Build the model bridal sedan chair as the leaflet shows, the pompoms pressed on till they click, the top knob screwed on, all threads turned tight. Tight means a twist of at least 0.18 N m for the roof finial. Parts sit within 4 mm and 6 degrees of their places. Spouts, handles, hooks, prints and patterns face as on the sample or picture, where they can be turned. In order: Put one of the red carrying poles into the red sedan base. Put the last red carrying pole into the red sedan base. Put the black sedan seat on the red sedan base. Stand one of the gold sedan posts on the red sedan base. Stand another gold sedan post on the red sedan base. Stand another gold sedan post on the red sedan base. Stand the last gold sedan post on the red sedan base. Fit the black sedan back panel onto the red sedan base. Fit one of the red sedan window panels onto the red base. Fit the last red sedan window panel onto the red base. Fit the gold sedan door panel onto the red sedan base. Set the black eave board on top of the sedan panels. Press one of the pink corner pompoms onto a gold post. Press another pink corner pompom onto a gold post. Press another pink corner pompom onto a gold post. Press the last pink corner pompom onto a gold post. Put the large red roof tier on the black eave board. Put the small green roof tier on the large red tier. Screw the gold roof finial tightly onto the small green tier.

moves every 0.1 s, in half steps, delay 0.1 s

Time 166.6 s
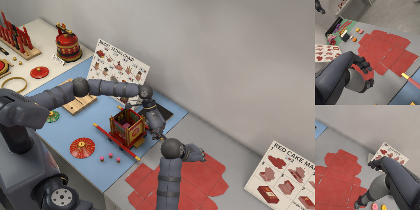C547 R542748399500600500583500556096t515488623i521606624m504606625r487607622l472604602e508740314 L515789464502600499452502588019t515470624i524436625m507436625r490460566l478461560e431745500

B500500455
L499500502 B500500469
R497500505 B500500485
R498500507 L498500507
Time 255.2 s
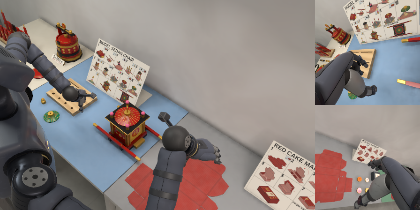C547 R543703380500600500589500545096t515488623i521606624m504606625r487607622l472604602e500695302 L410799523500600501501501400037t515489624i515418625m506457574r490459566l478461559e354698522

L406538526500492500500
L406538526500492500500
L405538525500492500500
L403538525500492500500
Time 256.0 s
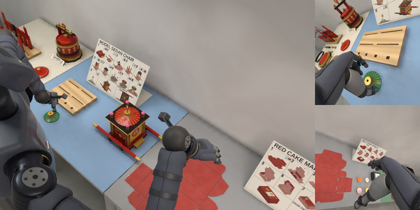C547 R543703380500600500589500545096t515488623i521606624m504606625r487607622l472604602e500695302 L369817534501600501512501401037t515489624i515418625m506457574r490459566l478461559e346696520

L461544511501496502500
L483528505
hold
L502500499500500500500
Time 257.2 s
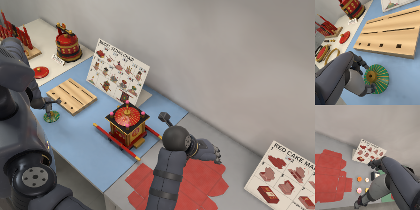C547 R543703380500600500589500545096t515488623i521606624m504606625r487607622l472604602e500695302 L361831536500600500515500401026t515482624i515425625m506457574r490459566l478461559e351706520

L500508500t500496500i500505500
Lt500496500i500505500
Lt500496500i500505500
L499500498t500496500i500505500
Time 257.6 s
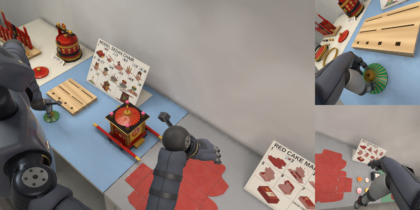C547 R543703380500600500589500545096t515488623i521606624m504606625r487607622l472604602e500695302 L361832536500600500515500401019t515478624i516431626m506457574r490459566l478461559e352707519

Lt500496500i500506500
Lt500498499i500503499
L500500500t500493498i500508497m500500498r500500499l501499499
Lt501487497i502513496m500500497r500500497l501500497
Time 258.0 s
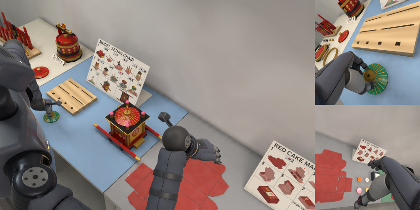C547 R543703380500600500589500545096t515488623i521606624m504606625r487607622l472604602e500695302 L361832536500600500515500401016t515476624i515433626m506457574r490459566l478461559e352707519

Lt501485497i502514496m500500497l501500497
Lm500500497r500500497
Lm500500497r500500497l501500497
Lm500500497
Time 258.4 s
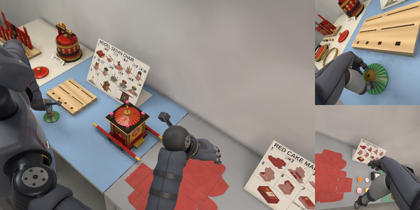C547 R543703380500600500589500545096t515488623i521606624m504606625r487607622l472604602e500695302 L361832536500600500515500401014t516475624i516435625m506457570r490459562l479461556e352707519

Lm500500497r500500497l500500498
Lm500500497l500499498
Lm500500497r500499497
L500498500
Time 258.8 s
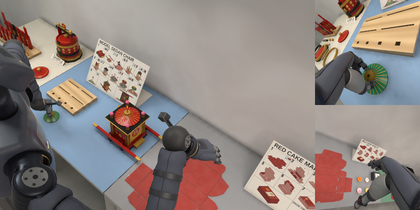C547 R543703380500600500589500545096t515488623i521606624m504606625r487607622l472604602e500695302 L361832536500600500515500401015t516475624i515435625m506457566r490459559l479460553e352707519

L504480499500502500500m500499498r500499498l500499499
L510458497
L531444491500504500500
L558438484500506500500m500499499r499499499l500499499
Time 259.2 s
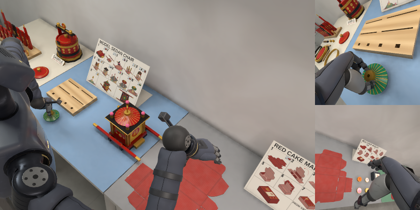C547 R543703380500600500589500545096t515488623i521606624m504606625r487607622l472604602e500695302 L363826536500600500514500401015t516475624i515435625m506456564r490458557l479459552e348701520

L576438481500506500500
L581444479500506500500
L583450479499508498500
L585450478499508498500
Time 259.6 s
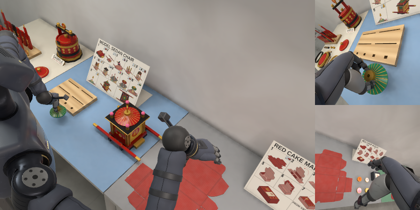C547 R543703380500600500589500545096t515488623i521606624m504606625r487607622l472604602e500695302 L380813532500600500509500400015t516475624i515435625m506455563r490458556l478458551e347695520

L585450478500506500500
L585450478500506500500
L585450478500508500500
L585450478500508500500
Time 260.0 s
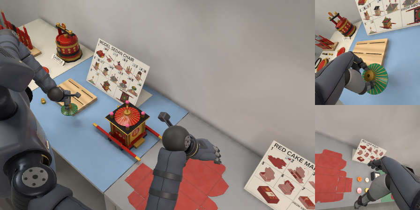C547 R543703380500600500589500545096t515488623i521606624m504606625r487607622l472604602e500695302 L398802527500600500503500400015t516475624i515435625m506455563r490458556l478458551e349695521

L585452478500508500500
L585452478500508500500
L585450478500506500500
L585450476500506500500
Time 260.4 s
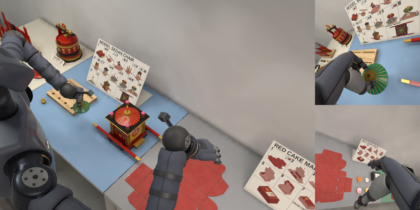C547 R543703380500600500589500545096t515488623i521606624m504606625r487607622l472604602e500695302 L417791522500600500498500400015t516475624i515435625m506455563r490458556l478458551e356699523

L585450478499508498500e553510510
L585450478499508498500
L585448478500506500500
L585450476500506500500
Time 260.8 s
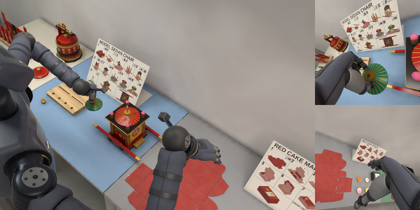C547 R543703380500600500589500545096t515488623i521606624m504606625r487607622l472604602e500695302 L436780517500600500492500400015t516475624i515435625m506455563r490458556l478458551e369702525

L585450478502508499500
L585450478502508499500
L585452478500508500500
L587456478500506500500t500486496e579496494
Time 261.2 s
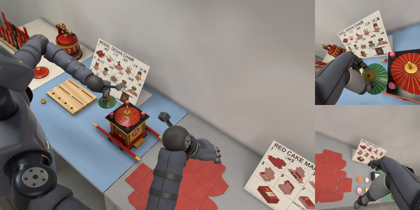C547 R543703380500600500589500545096t515488623i521606624m504606625r487607622l472604602e500695302 L455769513500600501487501401015t516475624i515435625m506455563r490458556l478458551e384704525

L587468478500506500500
L587484478500508500500
L564508482500506500500
L535528490
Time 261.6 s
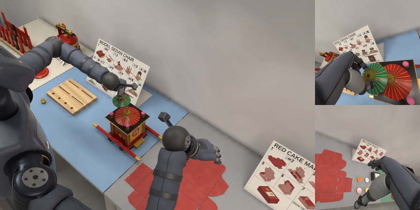C547 R543703380500600500589500545096t515488623i521606624m504606625r487607622l472604602e500695302 L474764508500600500481500402015t515475624i515434625m506455563r490458556l478458551e401705522

L512528497499502498500
hold
hold
hold
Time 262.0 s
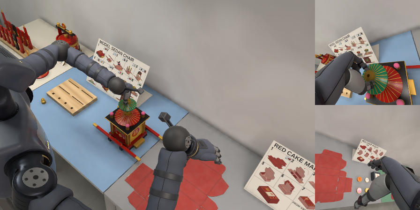C547 R543703380500600500589500545096t515488623i521606624m504606625r487607622l472604602e500695302 L477768507500600500480500402015t515475624i515434625m506455563r490458556l478458551e402706521

hold
L499504498
L499508496
L499510496
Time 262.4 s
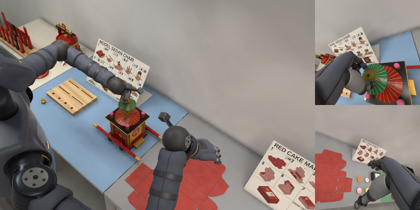C547 R543703380500600500589500545096t515488623i521606624m504606625r487607622l472604602e500695302 L477769507500600500480500402015t515475624i515434625m506455563r490458556l478458551e402707521

L499510498
L499510498
L500510500
L500510500
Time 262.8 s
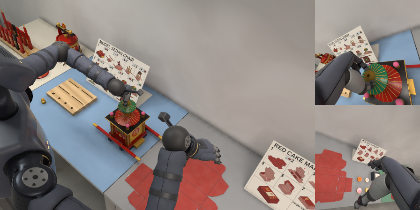C547 R543703380500600500589500545096t515488623i521606624m504606625r487607622l472604602e500695302 L477771507500600500480500402015t515475624i515434625m506455563r490458556l478458551e402708520

L500510500
L500506500
L500502500
hold
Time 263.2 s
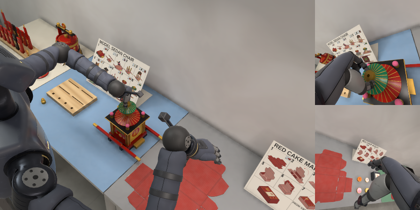C547 R543703380500600500589500545096t515488623i521606624m504606625r487607622l472604602e500695302 L477773507500600500480500402015t515475624i515434625m506455563r490458556l478458551e402709520

hold
L499516498
L499532498
L498534501e505508495
L501526502
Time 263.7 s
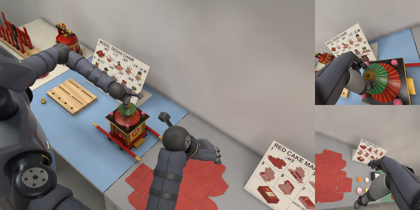C547 R543703380500600500589500545096t515488623i521606624m504606625r487607622l472604602e500695302 L477777506500600500480500402015t515474624i515434625m506455563r490458556l478458551e403711519

L500520500
L499516498
hold
hold
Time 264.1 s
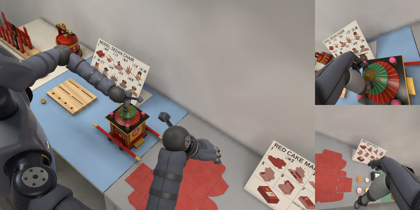C547 R543703380500600500589500545096t515488623i521606624m504606625r487607622l472604602e500695302 L477781507500600500480500402015t515475624i515434625m506455563r490458556l478458551e403712519

Lt500490498i502510498
Lt500497499i501504499
Lt500501500i500499500
L502500499t500502500i499498500
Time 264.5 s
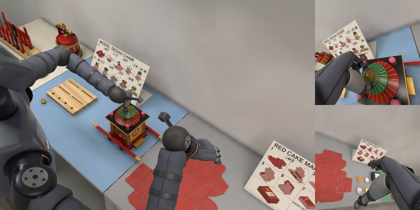C547 R543703380500600500589500545096t515488623i521606624m504606625r487607622l472604602e500695302 L477781506500600500480500402017t515475624i516434625m506455563r490458556l478458551e403712519

Lt500503500i500497500
L500500500t500504500i500496500
Lt500507500i500492500m500501505r500501502l500502504
Lt500505500m500500506r500502506l500501503
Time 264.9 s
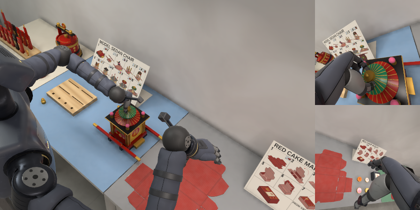C547 R543703380500600500589500545096t515488623i521606624m504606625r487607622l472604602e500695302 L477781506500600500480500402023t515479624i515429625m506455563r490458556l478458551e403712519

Li500495500m500500506r500500505l501502506
L500496500t500502500i500497500m500500505r500500503l501501504
L500476500t500504500i500496500m500501505r500500502l500500503
L492458502502498499500r500500502l500500502
